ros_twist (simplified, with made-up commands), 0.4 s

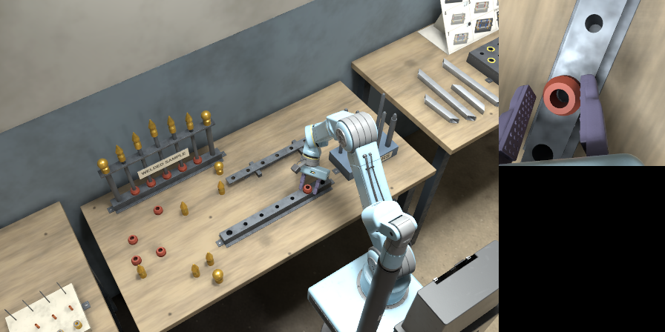R 483 25 51, -31 49 -81, 85 53 0, 43. Base. Camera -380 672 1562, 55 -28 -79, -52 -85 -6

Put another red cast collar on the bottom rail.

twist: {linear: {x: 0.020, y: 0.026, z: 0.066}, angular: {x: 0.00, y: 0.00, z: -0.01}}
gripper: {position: 0.047}
cmd_vel: {linear: {x: 0.000, y: 0.000}, angular: {z: 0.000}}
